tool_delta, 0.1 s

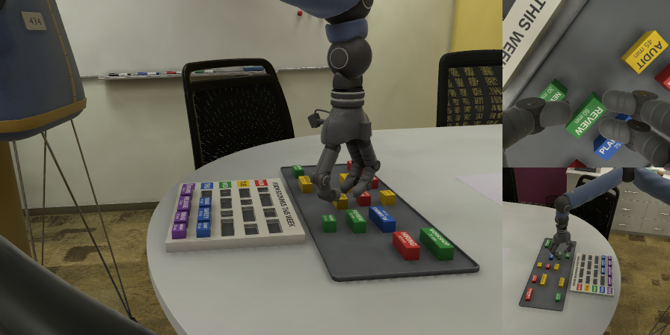R 170 299 767, -1 100 1, 77 0 64, 27, tips 0 -25 158, 15 24 160, -15 24 160. Base. Camera 359, -1 29 96, 100 3 0

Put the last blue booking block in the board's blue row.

R468526500500499537501t500499500i500500500m500500500 B500500500
